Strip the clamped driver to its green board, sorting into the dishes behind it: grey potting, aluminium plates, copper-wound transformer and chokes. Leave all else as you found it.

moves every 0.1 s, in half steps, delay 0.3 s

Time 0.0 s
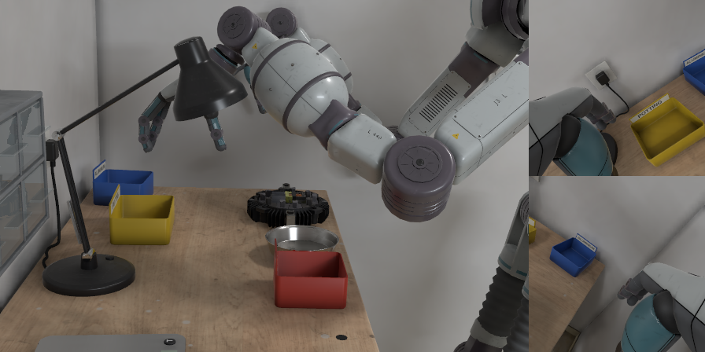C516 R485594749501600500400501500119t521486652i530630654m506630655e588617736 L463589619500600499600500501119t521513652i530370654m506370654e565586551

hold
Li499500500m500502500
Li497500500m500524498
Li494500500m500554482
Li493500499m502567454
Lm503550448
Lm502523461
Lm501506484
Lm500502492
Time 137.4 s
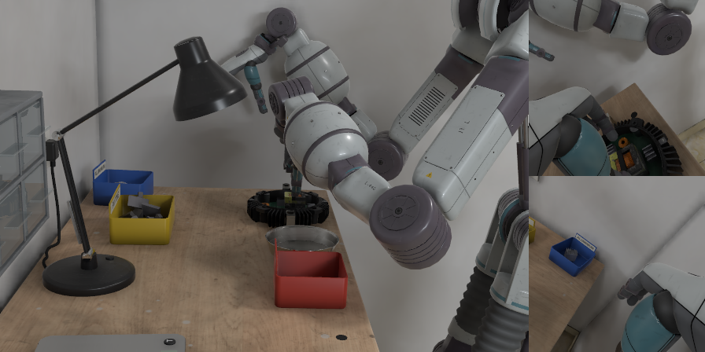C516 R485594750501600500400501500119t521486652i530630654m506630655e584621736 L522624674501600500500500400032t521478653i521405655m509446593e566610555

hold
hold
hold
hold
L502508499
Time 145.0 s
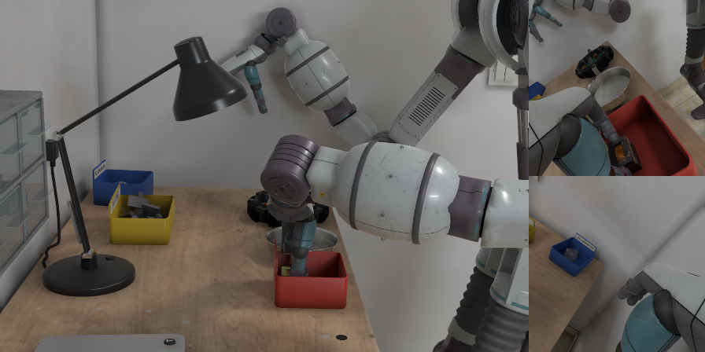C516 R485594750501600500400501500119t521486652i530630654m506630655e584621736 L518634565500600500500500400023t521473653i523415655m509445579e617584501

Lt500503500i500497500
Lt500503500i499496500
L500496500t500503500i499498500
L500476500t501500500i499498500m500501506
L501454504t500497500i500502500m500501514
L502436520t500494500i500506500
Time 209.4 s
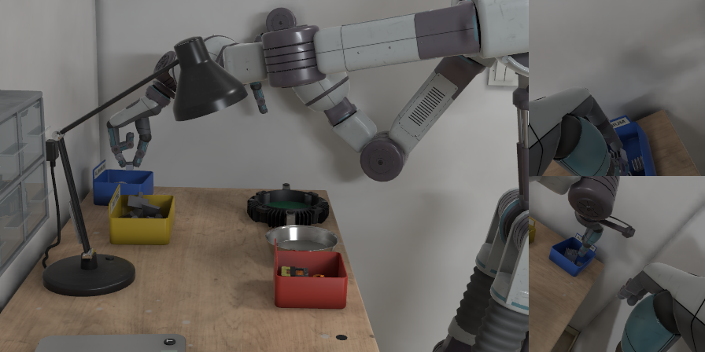C516 R485594750501600500400501500119t521486652i530630654m506630655e584621736 L419622708500600500598500518004t521461653i524427655m508445581e516545623

L497558505
L499546498
L502530499t500495499i501505499
L499514498t500498500i500502500
Lt500501500i500499500
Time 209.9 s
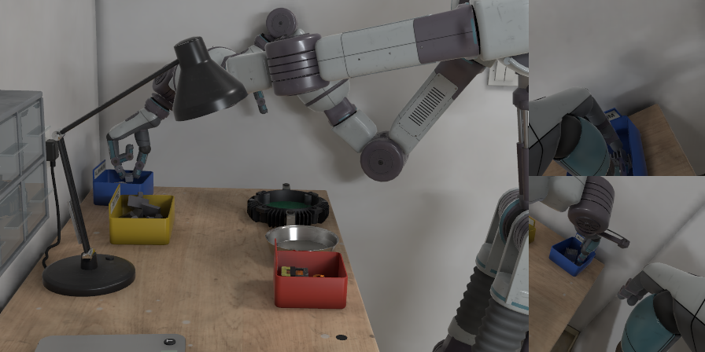C516 R485594750501600500400501500119t521486652i530630654m506630655e584621736 L418633710501600500598499518004t521461653i524427655m508445581e519552629

L501504502
Lt500501500
Li500499500
L499500498t500503500i499497500
Lt500504500i499495500
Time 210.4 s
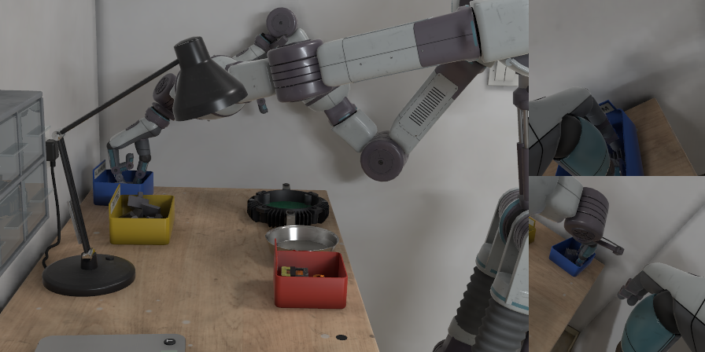C516 R485594750501600500400501500119t521486652i530630654m506630655e584621736 L418635710500600500598500518006t521462653i524426656m508445581e519553630

Lm500500501
Lt501500500m500501506
Lt501498500
Li500500499m500500505
Lt500498500m500498505
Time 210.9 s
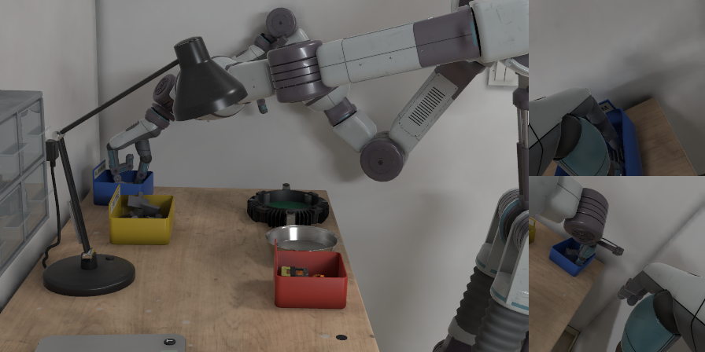C516 R485594750501600500400501500119t521486652i530630654m506630655e584621736 L418636709500600500598500518012t521466654i523421656m508445582e519553630

hold
Lm500500503
Lm500500502
hold
Lm500500502
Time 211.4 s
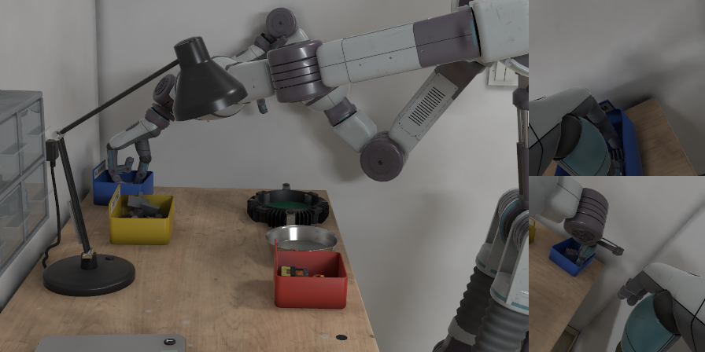C516 R485594750501600500400501500119t521486652i530630654m506630655e584621736 L418636710500600500598500518010t521464654i523421655m509445590e519553630

hold
L500498500
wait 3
L500476500e493480492
L500446500t500502500i500498500e486466482
L501414497t500505500i499495500e482452470
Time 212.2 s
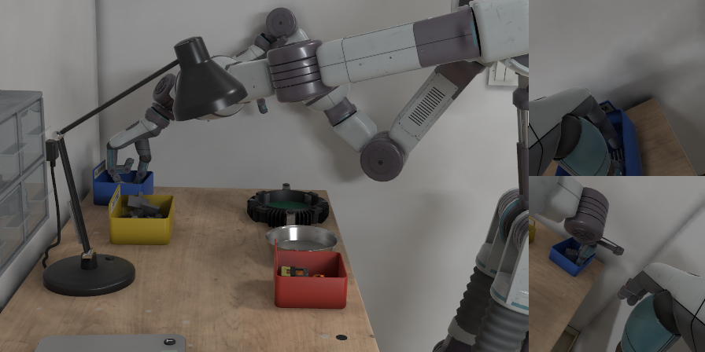C516 R485594750501600500400501500119t521486652i530630654m506630655e584621736 L418635710500600500598500518010t521463654i523421655m509445593e519553630

L513404496t500508500i499492500e481450460
L537404490t500510500i499490500e478450440
L563416486t500511500i499489500e482456426
L584444479t500512500i499488500e486470418
L594466478t500512500i499488500e490480423
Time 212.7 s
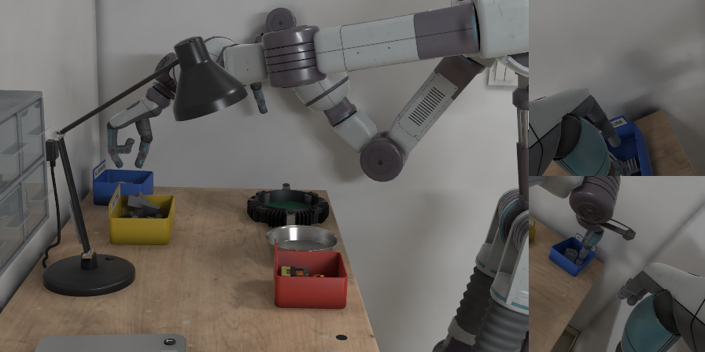C516 R485594750501600500400501500119t521486652i530630654m506630655e584621736 L419620709499600500598501518016t521468654i523416655m509445593e515544623

L586490481t500512500i499489500e496494441
L563496486e500498460
L534498493i500496500e500498481
hold
hold
